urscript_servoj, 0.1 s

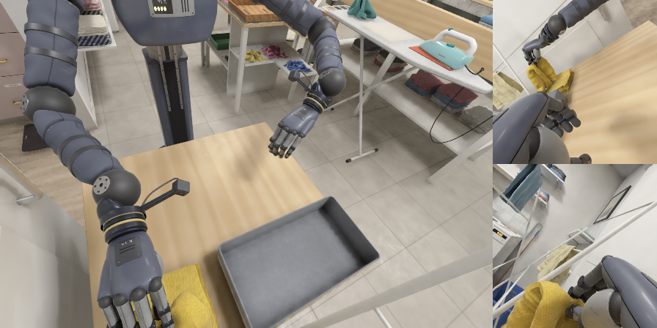R joints 43 22 -37 69 -24 -25 63, 796 -215 978, 73 1 -68, 68 0 73, 0, tips 12 39 123, 22 52 126, 3 52 128, -13 48 122, -27 49 109. L joints 42 56 -53 100 100 -49 -48, 512 174 922, 9 -24 -97, -33 91 -26, 39, tips 15 -20 124, 21 -73 125, 4 -74 125, -13 -74 121, -28 -76 109. Torso joints 736. Base. Camera 849 -160 1389, -52 36 -77, 44 89 12
servoj([0.7451, 0.3922, -0.6543, 1.2014, -0.4136, -0.4383, 1.1079]) # right
rq_move(255) # right
set_thumb([0.012, 0.039, 0.123]) # right
set_index([0.022, 0.052, 0.126]) # right
set_middle([0.003, 0.052, 0.128]) # right
set_ring([-0.013, 0.048, 0.122]) # right
set_little([-0.027, 0.049, 0.109]) # right
servoj([0.7302, 0.9725, -0.9211, 1.7479, 1.7523, -0.8488, -0.8398]) # left
rq_move(152) # left
set_thumb([0.015, -0.020, 0.124]) # left
set_index([0.021, -0.073, 0.125]) # left
set_middle([0.004, -0.074, 0.125]) # left
set_ring([-0.013, -0.074, 0.121]) # left
set_little([-0.028, -0.076, 0.109]) # left
set_torso([0.736])
set_base([0.000, 0.000, 0.0000])

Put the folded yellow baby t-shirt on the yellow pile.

servoj([0.6563, 0.4005, -0.6060, 1.2870, -0.4984, -0.4399, 1.1401]) # right
set_thumb([0.021, 0.078, 0.101]) # right
set_index([0.018, 0.025, 0.112]) # right
set_middle([0.005, 0.036, 0.118]) # right
servoj([0.7305, 0.9727, -0.9212, 1.7486, 1.7517, -0.8486, -0.8389]) # left
rq_move(151) # left
set_index([0.021, -0.074, 0.125]) # left
set_base([0.000, 0.000, -0.0001])
